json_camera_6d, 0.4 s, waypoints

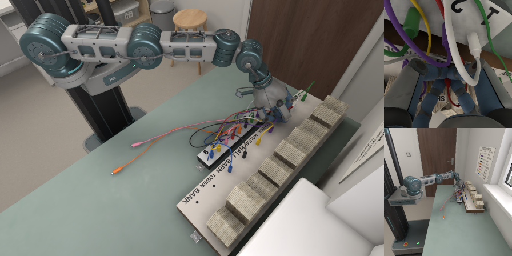R 305 -38 767, 56 62 55, 79 -61 -11, 6, tips 0 -10 153, 9 0 152, 0 15 156, -16 0 156. Camera 1404, -5 -60 -80
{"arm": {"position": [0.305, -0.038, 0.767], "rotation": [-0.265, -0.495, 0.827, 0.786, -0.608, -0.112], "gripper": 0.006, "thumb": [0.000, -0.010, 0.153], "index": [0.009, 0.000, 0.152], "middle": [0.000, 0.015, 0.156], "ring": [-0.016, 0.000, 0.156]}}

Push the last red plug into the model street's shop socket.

{"arm": {"position": [0.306, -0.036, 0.769], "rotation": [-0.269, -0.496, 0.825, 0.791, -0.603, -0.104], "gripper": 0.000, "thumb": [0.000, 0.004, 0.145], "index": [-0.012, 0.000, 0.138], "middle": [0.000, -0.015, 0.136], "ring": [0.013, 0.000, 0.137]}}
